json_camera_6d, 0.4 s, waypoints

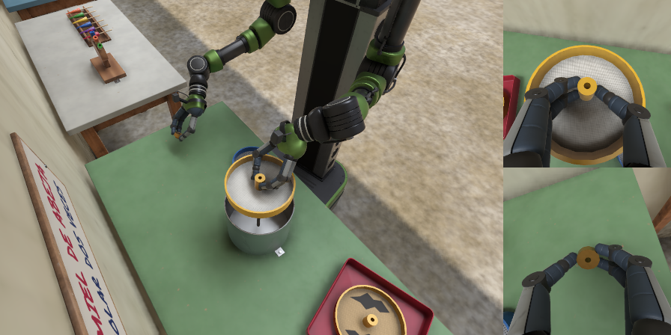R -254 -118 1043, -50 84 24, -59 -52 62, 24, tips 0 -21 146, 12 20 147, -12 20 146. L 23 29 713, -56 79 25, -64 -61 47, 18, tips 0 18 145, 12 -17 146, -12 -17 147. Base. Camera 840, 0 -59 -81
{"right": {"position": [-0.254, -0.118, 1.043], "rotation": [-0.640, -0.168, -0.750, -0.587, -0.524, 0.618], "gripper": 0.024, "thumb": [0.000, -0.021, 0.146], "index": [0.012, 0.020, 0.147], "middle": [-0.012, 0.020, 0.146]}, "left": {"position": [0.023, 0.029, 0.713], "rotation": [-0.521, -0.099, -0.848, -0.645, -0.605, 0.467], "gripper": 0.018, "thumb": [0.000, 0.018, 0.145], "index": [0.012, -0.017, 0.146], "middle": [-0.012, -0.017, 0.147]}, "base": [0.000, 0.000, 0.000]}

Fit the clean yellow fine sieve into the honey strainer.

{"right": {"position": [-0.254, -0.118, 1.043], "rotation": [-0.640, -0.168, -0.750, -0.587, -0.524, 0.618], "gripper": 0.009, "thumb": [0.000, -0.012, 0.143], "index": [0.012, 0.010, 0.144], "middle": [-0.012, 0.013, 0.144]}, "left": {"position": [0.023, 0.050, 0.742], "rotation": [-0.523, -0.099, -0.846, -0.644, -0.604, 0.469], "gripper": 0.003, "thumb": [0.000, 0.009, 0.142], "index": [0.012, -0.010, 0.144], "middle": [-0.012, -0.010, 0.145]}, "base": [0.000, 0.000, 0.000]}
